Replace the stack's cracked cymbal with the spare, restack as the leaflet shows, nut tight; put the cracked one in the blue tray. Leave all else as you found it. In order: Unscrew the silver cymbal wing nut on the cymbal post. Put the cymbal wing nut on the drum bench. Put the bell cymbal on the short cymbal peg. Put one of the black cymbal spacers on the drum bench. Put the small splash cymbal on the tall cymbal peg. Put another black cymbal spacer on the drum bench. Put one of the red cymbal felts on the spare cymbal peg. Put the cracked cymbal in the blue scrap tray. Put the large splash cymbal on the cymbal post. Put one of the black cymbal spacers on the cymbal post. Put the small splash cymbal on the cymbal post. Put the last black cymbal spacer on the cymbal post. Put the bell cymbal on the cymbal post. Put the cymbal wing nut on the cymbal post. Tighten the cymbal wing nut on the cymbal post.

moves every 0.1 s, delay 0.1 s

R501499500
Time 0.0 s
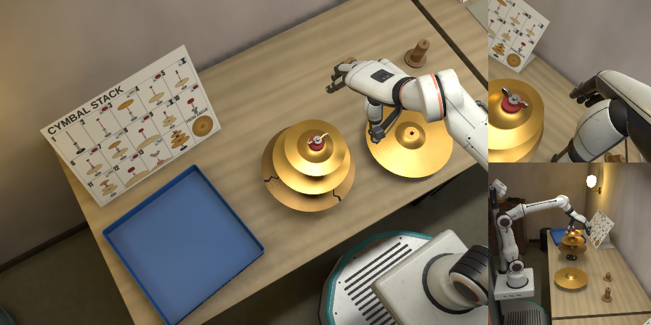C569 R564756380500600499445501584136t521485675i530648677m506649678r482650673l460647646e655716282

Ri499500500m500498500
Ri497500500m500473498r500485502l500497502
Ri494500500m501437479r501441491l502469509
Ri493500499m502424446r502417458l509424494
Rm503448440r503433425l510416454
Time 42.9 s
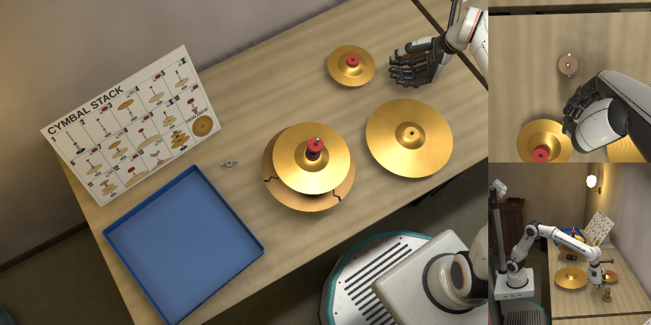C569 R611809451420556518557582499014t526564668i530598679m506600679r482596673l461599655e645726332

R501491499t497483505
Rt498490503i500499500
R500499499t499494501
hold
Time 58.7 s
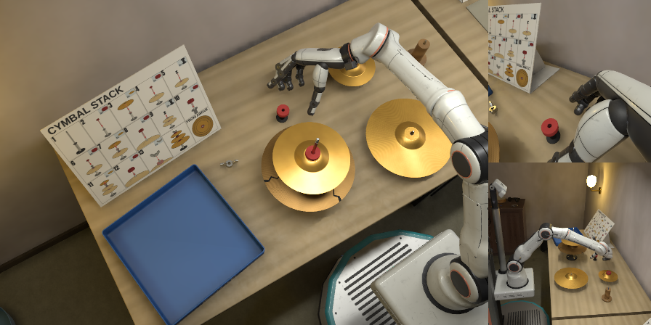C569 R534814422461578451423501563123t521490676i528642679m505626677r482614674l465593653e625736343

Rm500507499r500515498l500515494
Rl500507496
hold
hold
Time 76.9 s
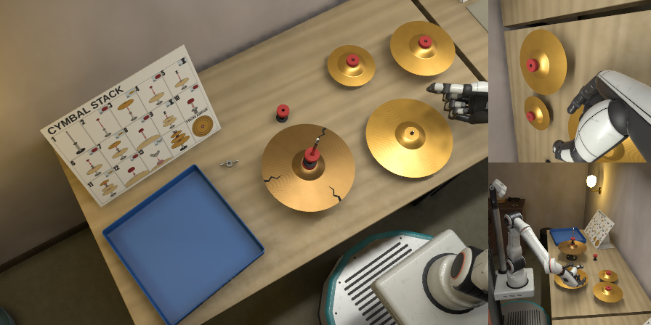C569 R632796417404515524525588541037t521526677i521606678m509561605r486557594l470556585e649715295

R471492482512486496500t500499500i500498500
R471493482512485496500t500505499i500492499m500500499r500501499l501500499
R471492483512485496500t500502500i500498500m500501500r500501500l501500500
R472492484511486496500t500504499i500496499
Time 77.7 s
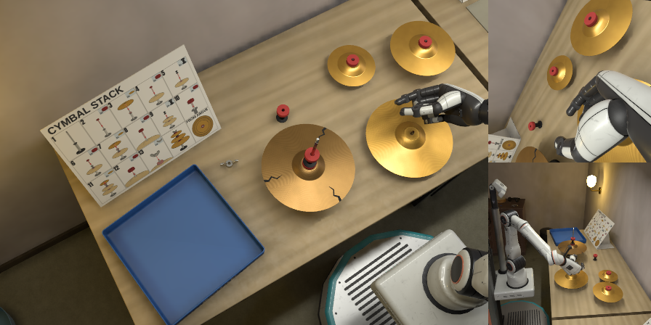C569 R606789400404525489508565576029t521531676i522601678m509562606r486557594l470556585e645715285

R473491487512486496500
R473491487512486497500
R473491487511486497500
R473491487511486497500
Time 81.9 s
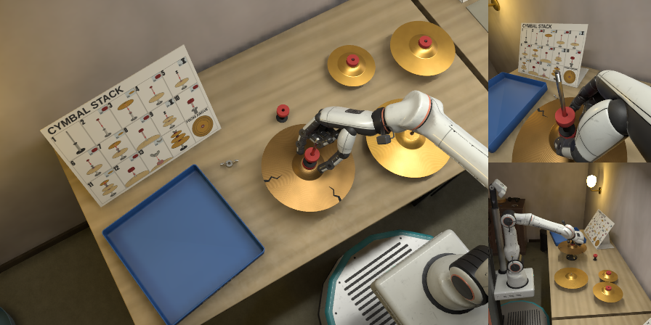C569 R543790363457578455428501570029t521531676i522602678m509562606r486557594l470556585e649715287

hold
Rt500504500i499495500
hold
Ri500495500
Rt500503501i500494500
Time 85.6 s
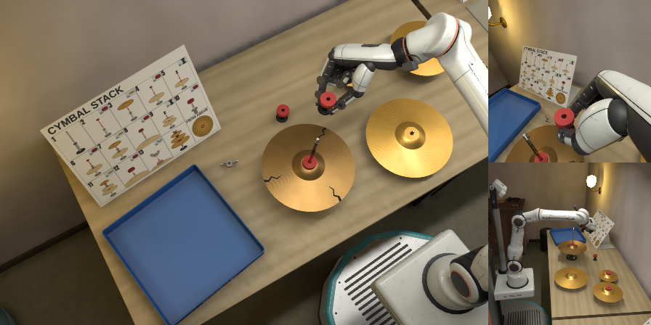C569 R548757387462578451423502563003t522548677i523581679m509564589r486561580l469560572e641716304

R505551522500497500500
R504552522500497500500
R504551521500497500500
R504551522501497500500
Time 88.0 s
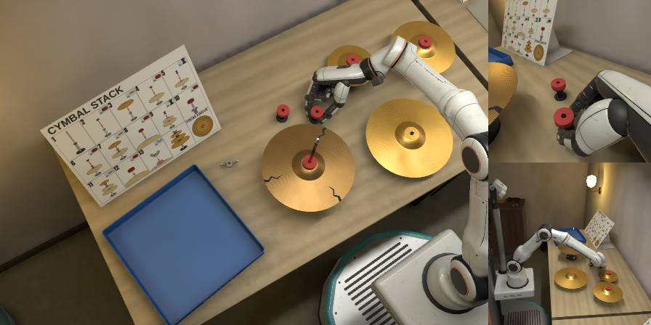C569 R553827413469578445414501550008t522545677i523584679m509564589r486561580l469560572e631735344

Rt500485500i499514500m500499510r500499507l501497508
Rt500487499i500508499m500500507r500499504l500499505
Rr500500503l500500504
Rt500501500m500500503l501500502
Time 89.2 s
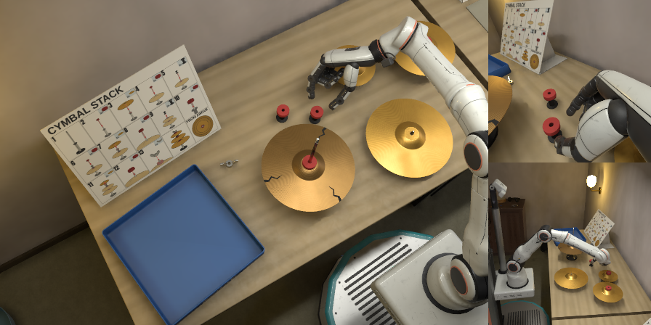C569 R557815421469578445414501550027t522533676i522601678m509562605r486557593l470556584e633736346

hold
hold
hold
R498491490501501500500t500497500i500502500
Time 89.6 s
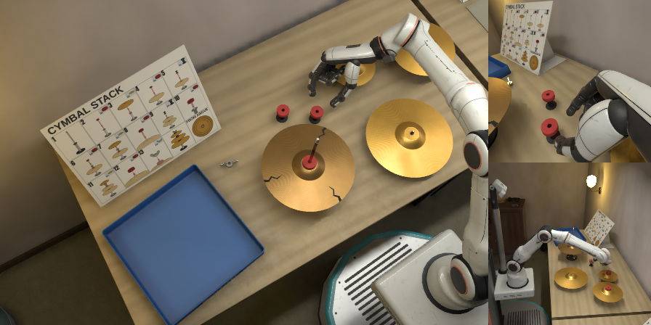C569 R558814421469578445414501550027t522533676i522601678m509562605r486557594l470555585e633737347

R496482480502501499500
R493472469503502498500
R492468463503502497500i499501500
R491466460504502498500
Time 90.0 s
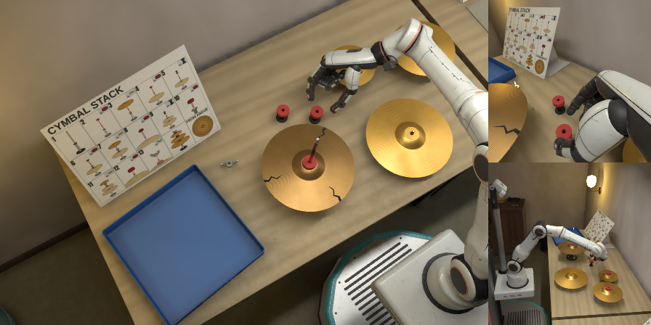C569 R555806412469580448415501553031t521530676i522603678m509562605r486557594l470555585e634730338

R491466459504502498500
R491468457503502497500
R491471455503502497500
R491476453503502498500
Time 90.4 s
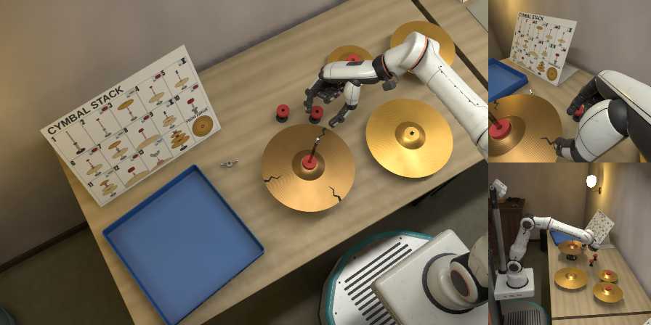C569 R551792394470584454417501556031t521530676i521603678m509562605r486557594l470555585e637720316

R492479452503502498500
R493484456503502498500
R494488461502501498500
R496493472501501498500
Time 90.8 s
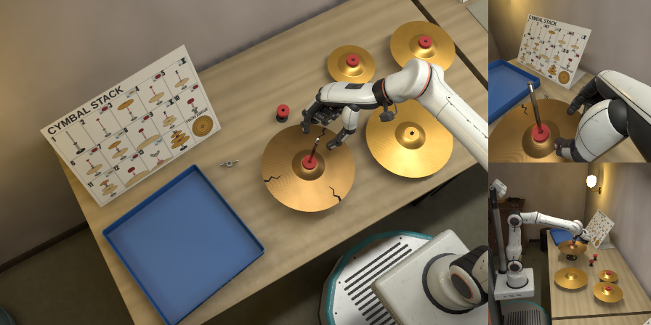C569 R547784375471587460420501560031t522530676i521603678m509562605r486557594l470555585e644715296

R498496482501500499500
R500498491
hold
hold
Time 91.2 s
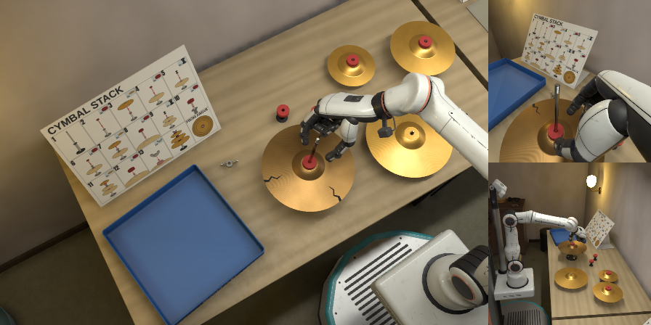C569 R546783368472588461420501560031t522530676i521603678m509562605r486557594l470555585e647715289

hold
R498507496
R495515492
R494519491
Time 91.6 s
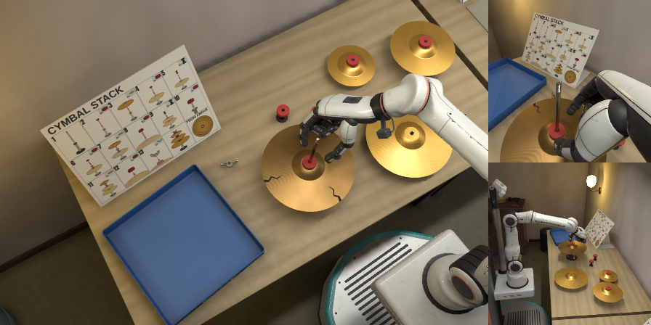C569 R545785367473588461420501560031t522530676i521603678m509562605r486557594l470555585e647715289

R495518492
R496516492
R497512494
R500506497
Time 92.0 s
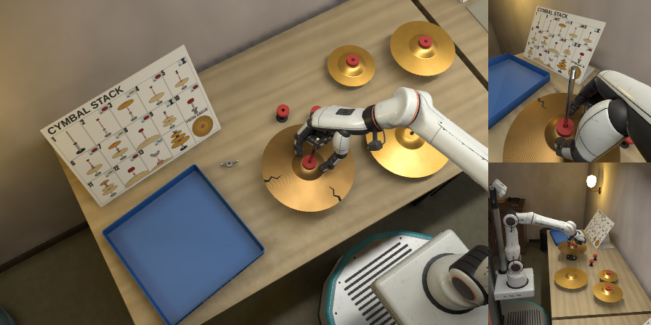C569 R543793363473588461420502559031t522530676i521603678m509562605r486557594l470555585e647715289

R501501499
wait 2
Rt500502500i500498500
Rt500504500i500496500
Rt500504500i500496500
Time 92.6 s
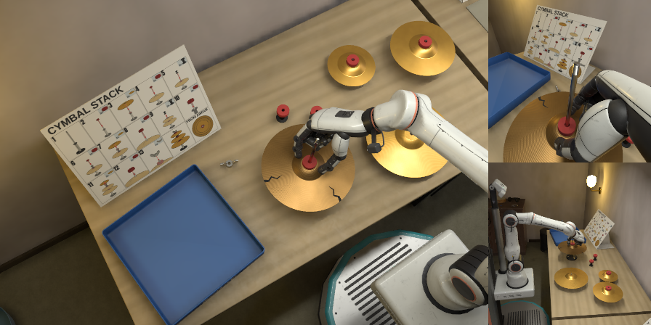C569 R543794363473588461420501560030t522531676i522602678m509562605r486557594l470555585e647715289

Rt500504500i500496500
Rt500503500i500496500
Rt500503500i500496500
Rt499503500i499495500
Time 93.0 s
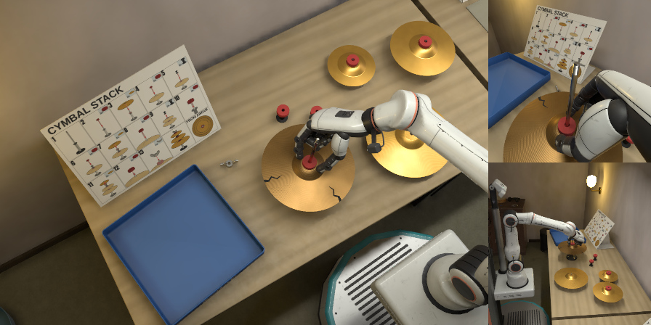C569 R542794363473588461420501560023t522536676i522598678m509562605r486557594l470555585e648715289

Rt499503500i499495500
Rt500503500i500499500
Rt500503500
Rt501500500i500496499
Rt500503499i500492498m500500498r500500498l500500498
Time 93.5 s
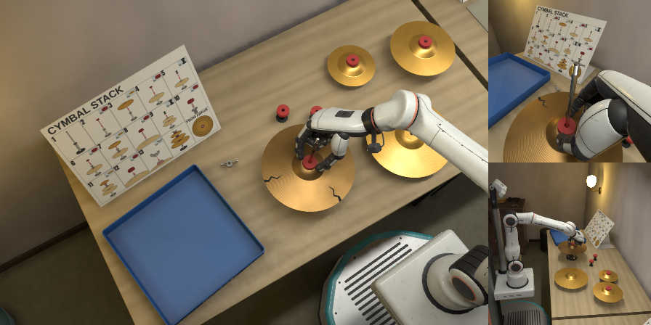C569 R542794363473588461420501560019t521539676i522596678m509562605r486557594l470555585e647715289

Rt501507498i501489497m500500495r500500496l501500496
Rt500509498i501489498r500500496
R501498500m500500495r500500496l501501496
R501489500m500500496r500500496l501501496
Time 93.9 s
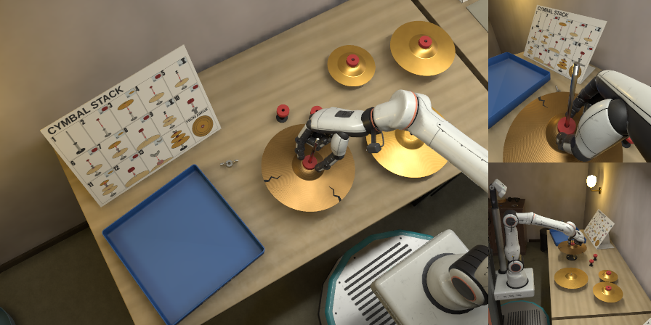C569 R542794363473588461420501560017t521540676i522594678m509562601r486557590l470555581e647715289

R501479500t501508498m500500496r500500496
R501469500m500500496r500501496l500501497
R501465500m500500496r499501496l500501497
R501463499m500500496r499501496l500501497
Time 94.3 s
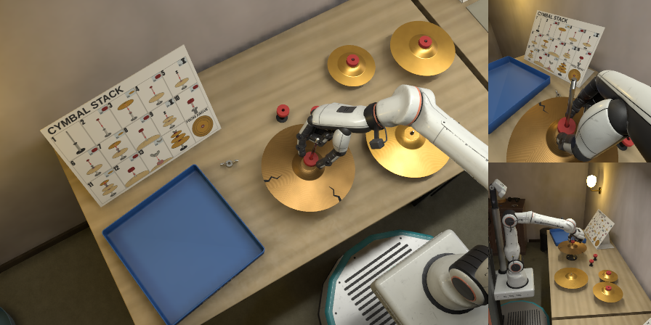C569 R542786363472588461420501560017t521539676i521593678m509562596r487557585l470557577e648715288

R501463499m500500496r499501497l500501497
R501463500
R501463500m500501497r500502498l500501499
R501463500
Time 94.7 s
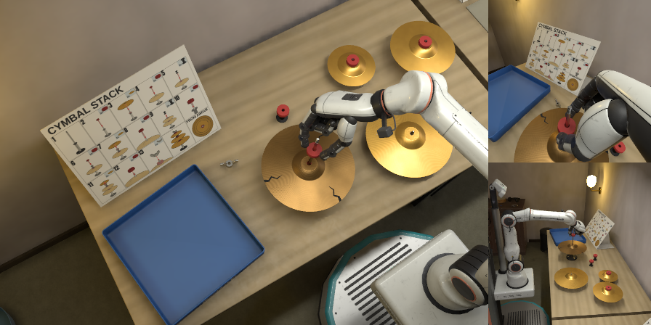C569 R542770363472588461420501560017t521540676i521594678m509563591r486558581l469558573e649715287

R502464500
R511465502m500501500r499502499
R522470505
R538481509499500500500i502488497
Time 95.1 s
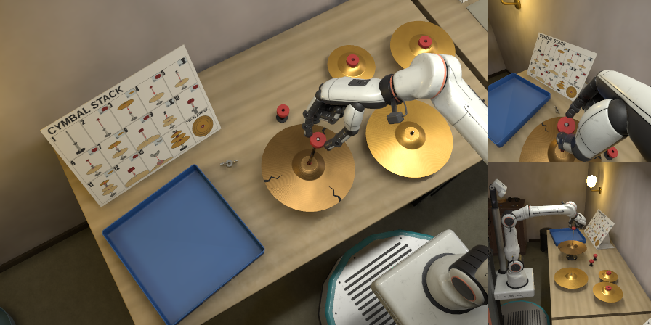C569 R543755364472588462420501560015t522543675i521595679m509564589r486560580l469559573e649715287

R549496512499501500500t500499501i501494499
R549515515500503500500t500500501i500498500m500500501r500500501
R544529517500503500500t499494502i499505502m499498517r501496514l501496512
R541535517499503499500t499500502i499501502
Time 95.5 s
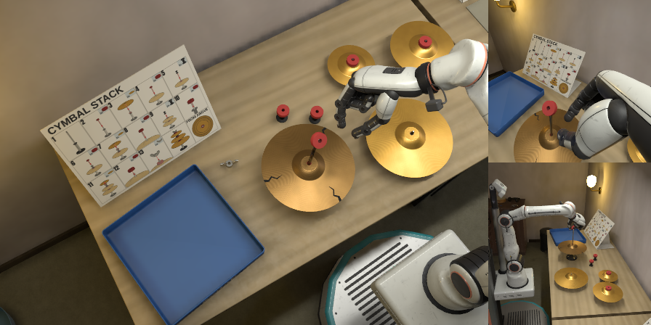C569 R562752369470588462422500562007t522546675i523585677m509564589r485561580l469559573e650716282

R539535516499504498500t500502501i500499501l501498509
R524523510t500505500i500495500
Rt500506500i501494500
R501502500i501495500
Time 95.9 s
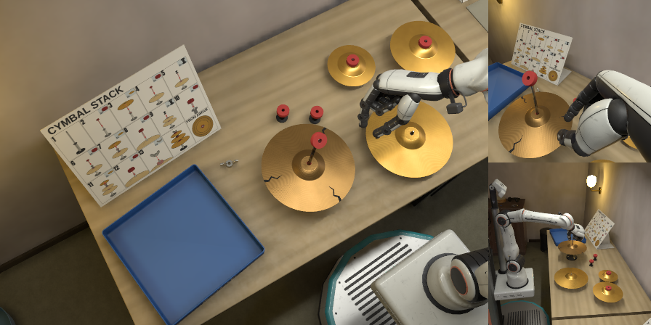C569 R577765375468587463425501566005t521547677i522585678m508562605r486557593l470555585e649716279

Rt500504500i501494500
Rt500505500i500494500
R501500500500500500500i500494500
R500498499501499500500t500497500i499505499
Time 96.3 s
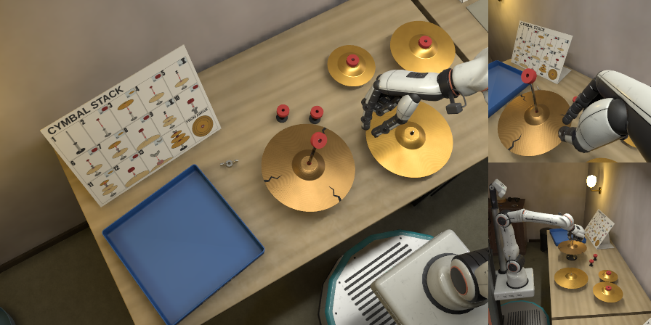C569 R577765375469588463425501566000t521553677i523578679m508562605r486557593l470555585e649716279

R496494498503497500500t500490500i499513500
R492490496506493501500t500485500i498523501
R489486494509490501500t500483500i499518500
R487482493512487501500t500483500i499516499
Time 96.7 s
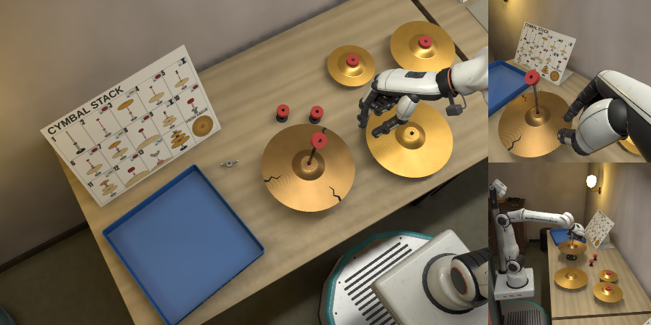C569 R575763374471589466421498562010t521545677i522589679m508562606r486557593l470555585e650716279

R486481492513486501500
R486481493512487501500
R487481493512487501500
R487482492512487501500
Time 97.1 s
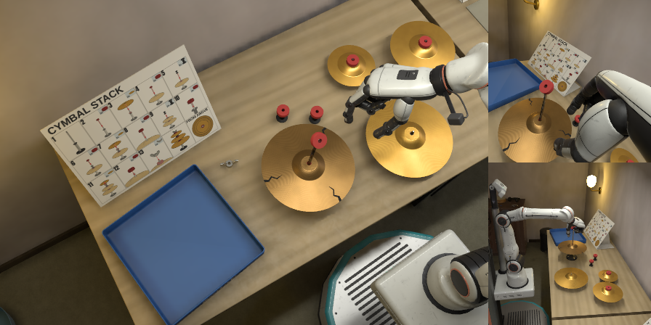C569 R569756372476595478411488543034t521528677i521605678m508562606r486557593l470555585e651716280

R486483491512486502500
R486484491511486502500
R485485491511487502500
R485487490512487501500
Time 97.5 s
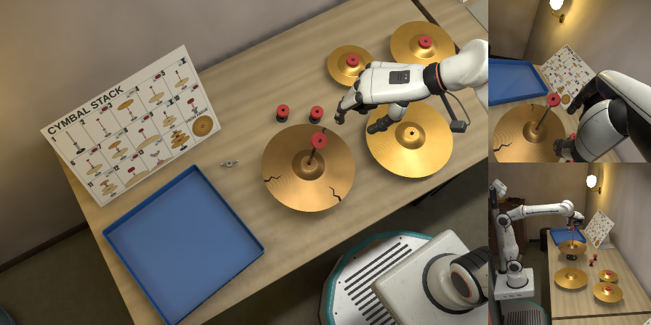C569 R563748369479597491404481520034t521528677i521605678m508562606r486557593l470555585e651716281

R484490488512486501500
R484493487512486502500
R483494487512487502500
R484496487511487501500
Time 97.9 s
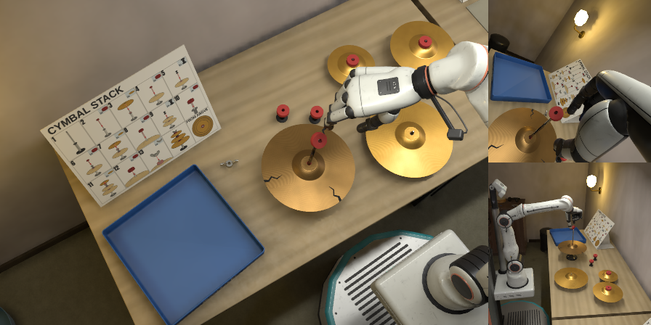C569 R555744365478597505402478496034t521528677i521605678m508562606r486557593l470555585e652716282

R484499487510488501500
R487501489509490502500
R491501491506493502500
R495500494504495501500
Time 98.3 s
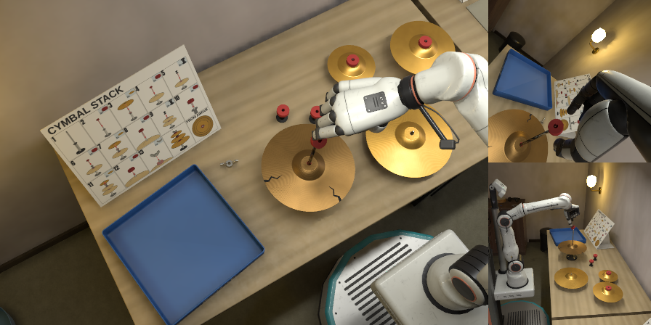C569 R548743360475595517405480475034t521528677i521605678m508562606r486557593l470555585e653716282

R498500498
hold
hold
hold
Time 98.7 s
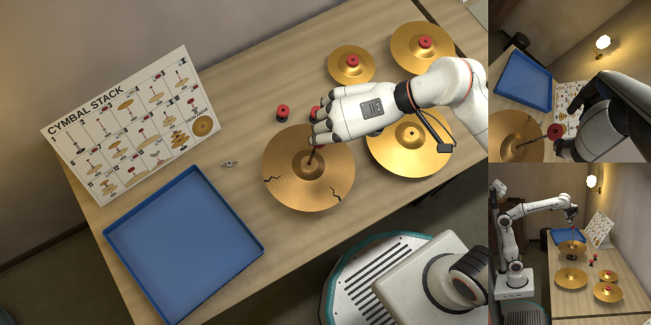C569 R546744359474595519407480470034t521528677i521605678m508562606r486557593l470555585e653716282

R498508501
R495517503
R494521505
R495520505
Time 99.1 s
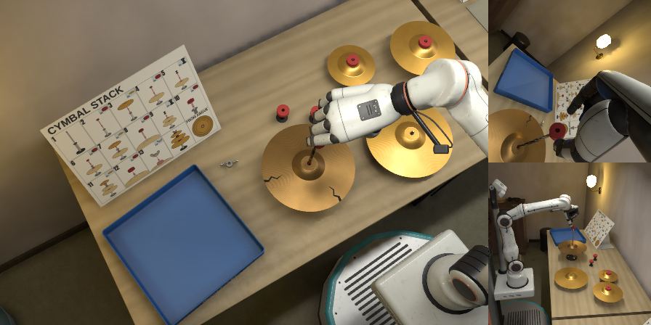C569 R545747359474595519407480470034t521528677i521605678m508562606r486557593l470555585e653716282

R496517503
R497512502
R499506501
hold
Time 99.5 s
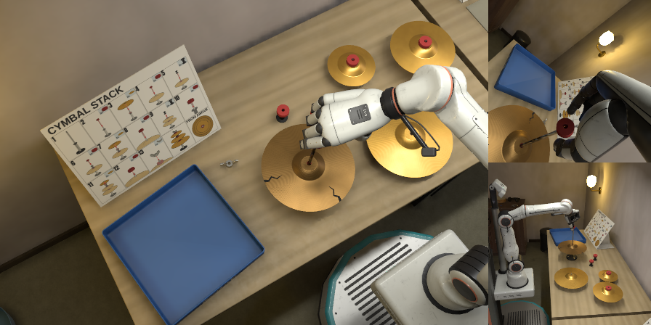C569 R543755361474595519407480470034t521528677i521605678m508562606r486557593l470555585e652716283

hold
Rt500505500i500498500
Rt500507500i500495500
hold
Rt500505500i500495500
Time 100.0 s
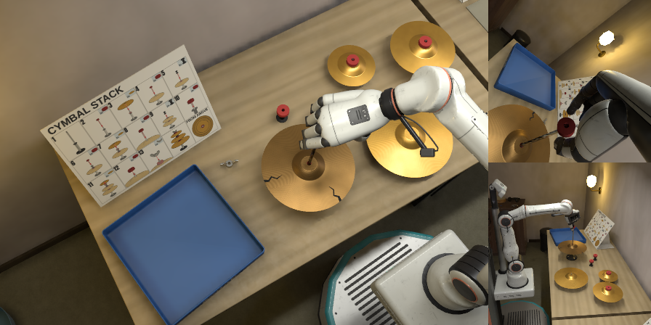C569 R543756361474595519407480470029t521532677i522603678m508562605r486557593l470555585e652716283

Rt500504500i500495500
Rt500504500
Rt500499500i500495500
Ri499495500
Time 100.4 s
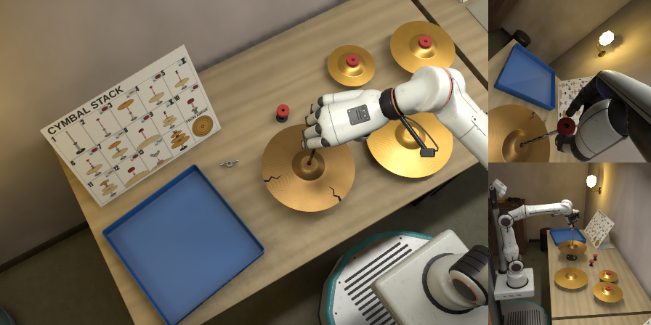C569 R543756361474595519407480470022t522537677i522598678m508562605r486557593l470555585e652716283

Ri499495500
Ri500495500
Ri500494500
Ri500497500
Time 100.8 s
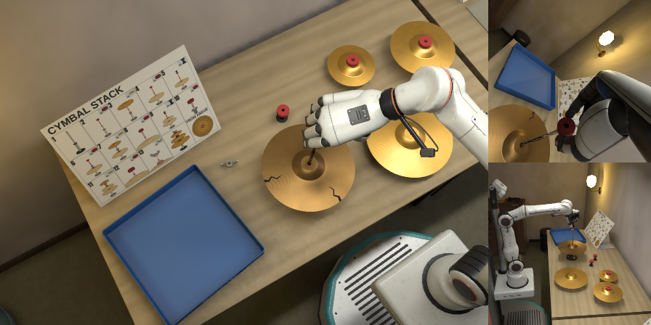C569 R543756361474595519407480470021t521536677i522593678m508562605r486557593l470555585e652716283

Rt500505499i500496498m500500499l500500499
Rt501509498i501493497m500500496r500501497l500501497
Rt501511498i501490497m500500495r500500496l501501496
R501495500m500500495r500500496l501501496
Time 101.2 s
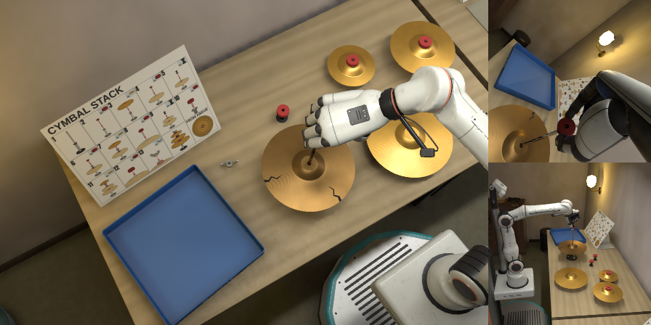C569 R542756361474595519407480470019t521537676i522591678m509562604r486557593l470555583e652716283

R501490500m500500496r500500496l501501496
R501484500m500500496r499500496l501501497
R501482501m500500496r499501496l500501497
R501485501m500500496r500501496l500501497
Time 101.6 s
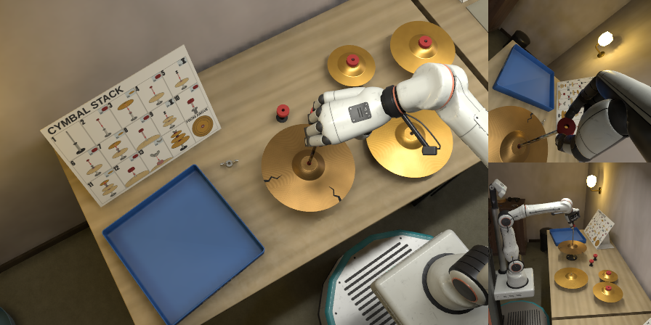C569 R542752361474595519407480470018t522537677i522590678m509563598r486557587l470557578e652715283

R501489500m500500496r500501496l500501497
Rm500500496r500501496l500501497
Rm500500496l500501497
Rm500501497r499502498
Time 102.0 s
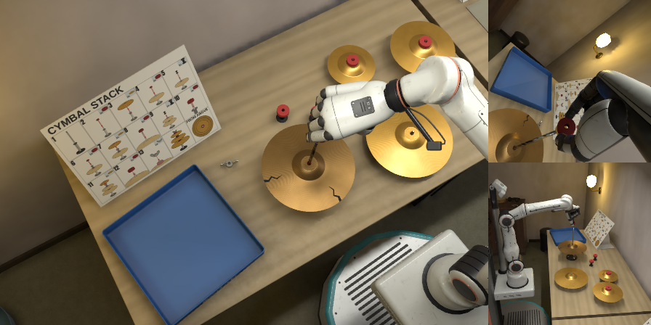C569 R543747361474595519407480470018t522537677i522590678m509563593r486558582l469558574e651715284

hold
R502499501499501500500
R511499505497503500500m500501499r500502499
R521501509495507500500
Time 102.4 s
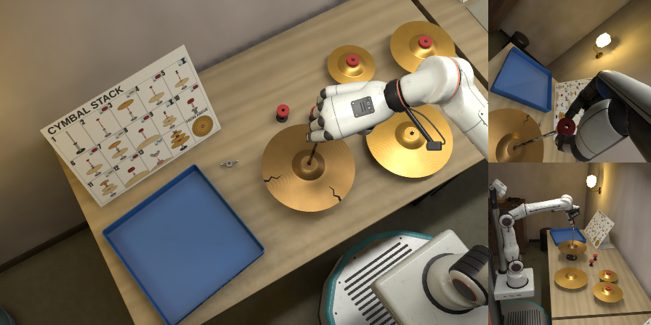C569 R543747361474595519406480471019t522537677i522590678m509564590r485560580l469559572e651715284

R531508513492511500500
R536517516490513500500
R537524517490514500500
R537529517489514499500
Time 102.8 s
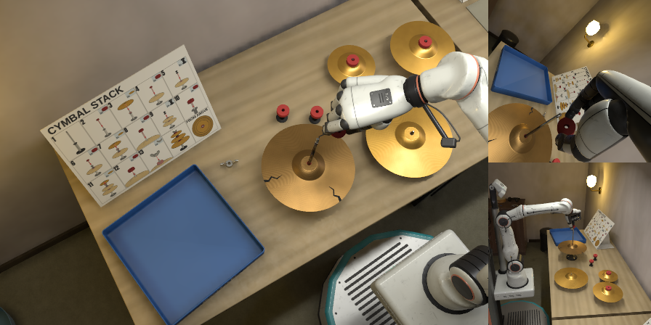C569 R555751366475596512404477487019t522537677i522590678m509564589r486561579l469559572e653716280

R536530517489514499500
R536531517489515498500
R536530516489514498500
R536531517490514498500
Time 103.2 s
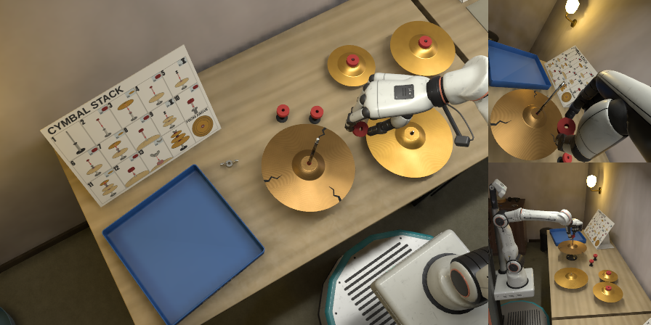C569 R571764372476597500404476512019t522537677i522590678m509564589r486561579l469559572e652716275

R537532518489515499500
R537531517489515499500
R536531517490514498500
R536531517490514498500
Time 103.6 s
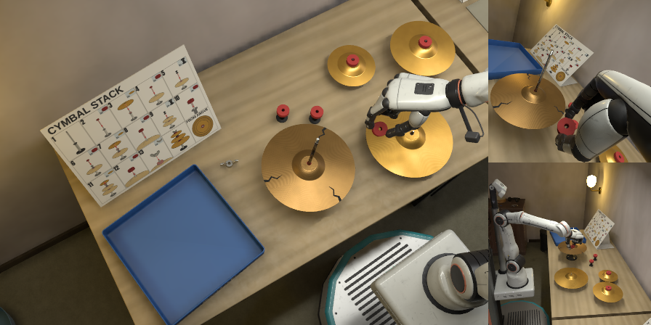C569 R587777379474596489409480537019t522537677i522590678m509564589r486561579l469559572e648716276

R537532517489514498500
R537531517489514498500
R537532517489515498500
R536531517490514499500
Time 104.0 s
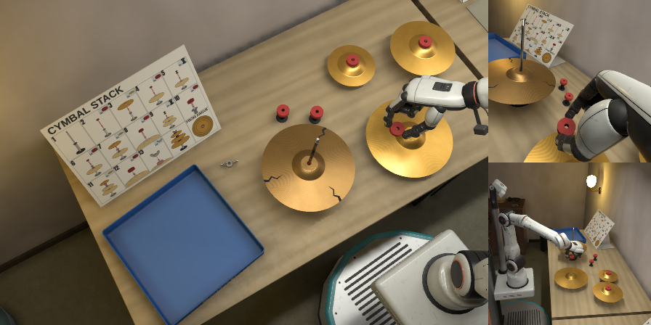C569 R603790386472594479419488558019t522537677i522590678m509564589r486561579l469559572e646715282

R533528515491513499500
R528525513492511498500
R520518509494508498500
R513511505497505498500
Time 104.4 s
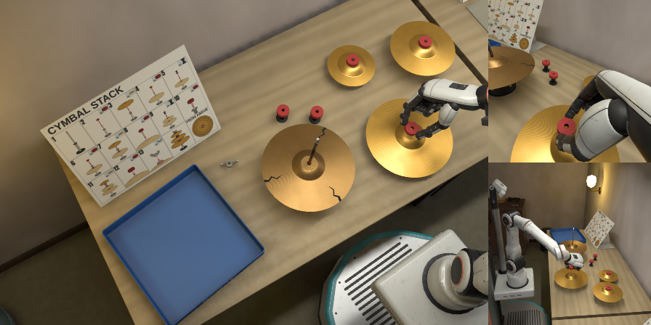C569 R617802392466590471433498574019t522537677i522590678m509564589r486561579l469559572e647715292

R506505502
R502502501
R500500500500500500500
R500499500500500500500
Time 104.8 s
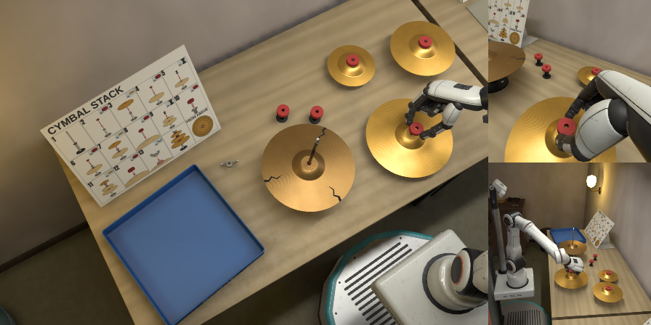C569 R620805393466589470436501577019t522537677i522590678m509564589r486561579l469559572e647715294

R500500500
R499504500500500499500
R499507500
R499508499
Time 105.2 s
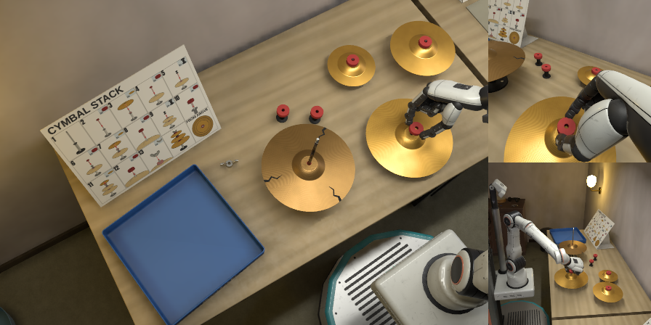C569 R620806393467589470436502577019t522537677i522590678m509564589r486561579l469559572e647715294

R500507499
R501507500
R501507500
R500507500t499510498
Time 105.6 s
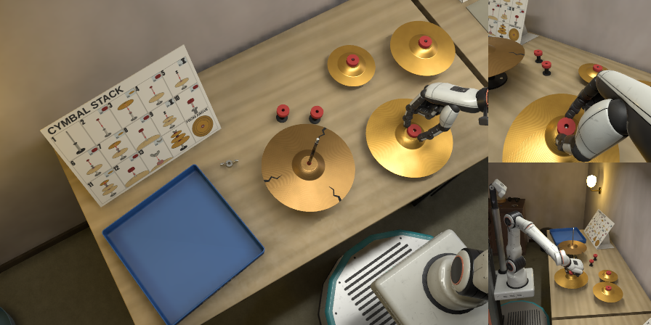C569 R620810393467589470436502577019t522537677i522590678m509564589r486561579l469559572e648715295

R500506500
hold
R500501499
hold
